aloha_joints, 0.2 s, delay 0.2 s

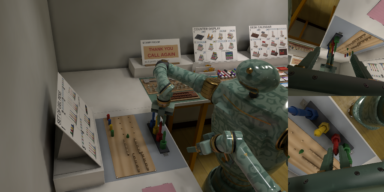R joints 114 72 -90 136 -120 116 159, 380 -287 124, 0 -1 -100, -72 70 0, 15. L joints 92 38 -65 130 116 -77 22, 385 -7 197, -2 -71 -71, 100 -2 0, 80. Torso joints 214. Base. Camera 990 510 901, -45 -72 -53, -87 50 5
[1.602, 0.656, -1.126, 2.277, 2.020, -1.336, 0.384, 0.73, 1.983, 1.263, -1.577, 2.370, -2.099, 2.022, 2.782, 0.14, 0.214, 0.000, 0.000, 0.000]

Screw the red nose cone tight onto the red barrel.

[1.602, 0.656, -1.126, 2.278, 2.020, -1.336, 0.384, 0.73, 1.998, 1.264, -1.594, 2.372, -2.095, 2.011, 2.462, 0.28, 0.214, 0.000, 0.000, 0.000]
